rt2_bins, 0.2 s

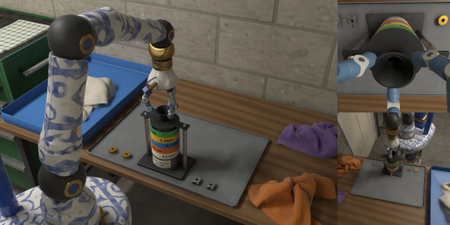R 444 101 227, -1 -3 -100, 12 99 -3, 48, tips 0 -33 146, 28 15 146, -27 15 145. Base. Camera -129 -690 912, 49 65 -58, 79 -61 -3

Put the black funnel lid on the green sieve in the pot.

0 128 128 125 128 128 128 196 128 128 128 128 128 128 128 128 128 128 128 128
